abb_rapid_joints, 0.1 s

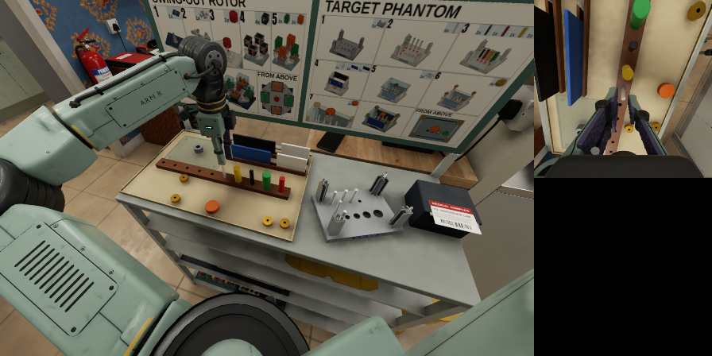R joints -44 106 75 105 -109 -100 56, 679 -87 968, 0 0 -100, -86 51 0, 16. Torso joints 617. Base. Head -23 47. Camera 229 -31 1346, 63 -27 -73, -39 -92 0
MoveAbsJ [-44.4,105.8,75.2,105.1,-109.2,-99.6,56.2], vmax, fine, tool0;
g_MoveTo 15.8;
Set_torso [616.8];
Set_base [0.0,0.0,0.0];
Set_head [-23.0,47.0];

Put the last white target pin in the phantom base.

MoveAbsJ [-44.4,105.4,75.5,105.4,-108.8,-99.4,56.1], vmax, fine, tool0;
